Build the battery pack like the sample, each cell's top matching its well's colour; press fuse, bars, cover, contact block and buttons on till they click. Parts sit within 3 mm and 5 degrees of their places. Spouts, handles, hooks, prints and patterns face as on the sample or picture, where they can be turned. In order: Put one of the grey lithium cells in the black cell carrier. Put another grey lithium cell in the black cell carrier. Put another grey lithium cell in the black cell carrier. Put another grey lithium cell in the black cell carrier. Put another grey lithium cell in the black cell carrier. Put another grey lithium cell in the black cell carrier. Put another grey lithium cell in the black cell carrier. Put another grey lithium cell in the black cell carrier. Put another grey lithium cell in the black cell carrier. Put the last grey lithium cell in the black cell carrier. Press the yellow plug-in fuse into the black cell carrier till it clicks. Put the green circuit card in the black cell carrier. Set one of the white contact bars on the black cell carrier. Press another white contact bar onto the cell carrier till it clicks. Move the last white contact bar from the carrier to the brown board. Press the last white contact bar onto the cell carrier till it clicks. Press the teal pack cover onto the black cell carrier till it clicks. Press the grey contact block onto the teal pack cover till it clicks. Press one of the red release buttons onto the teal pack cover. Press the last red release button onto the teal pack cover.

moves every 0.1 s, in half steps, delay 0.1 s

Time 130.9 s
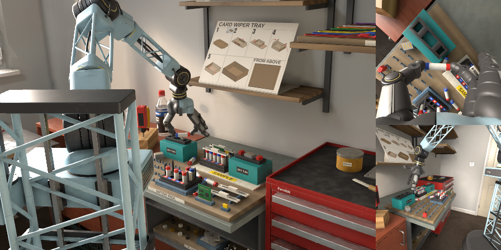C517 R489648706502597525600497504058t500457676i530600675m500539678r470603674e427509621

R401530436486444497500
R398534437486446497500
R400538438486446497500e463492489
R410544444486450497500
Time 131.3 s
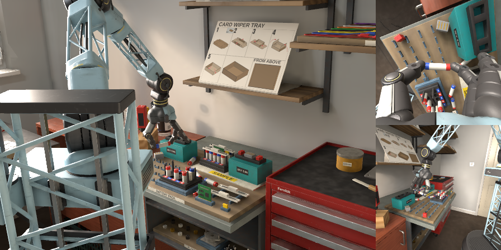C517 R467654692497599516590495544058t500457676i530599675m500539678r470603674e422502615

R421556451488458497500
R443564464492470499500
R466568478496482500500
R487558490497492501500
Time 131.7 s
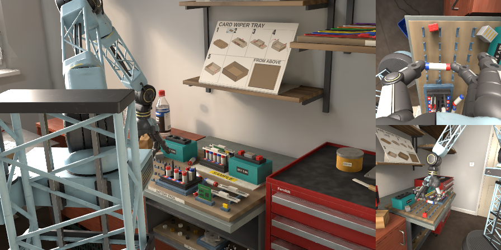C517 R452664681496600508573497569058t500457676i530599675m500539678r470603674e416504616

R496544498t500515497m500477494r500505497
R500524500500500500500t500506499m500491498r500502499
R500510500t500499500m500500501r500499500
Rm500501500r500498501
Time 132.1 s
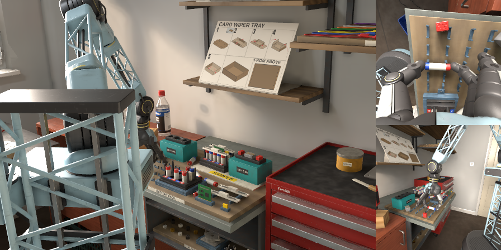C517 R449675679496600506568499573059t500457676i530599675m500539678r470605672e418510620

Rt500499500
Rt500499500m500500499
Rt500497500i500503498m500503500r500503498
Rt500493500i500509494m500507500r500508495
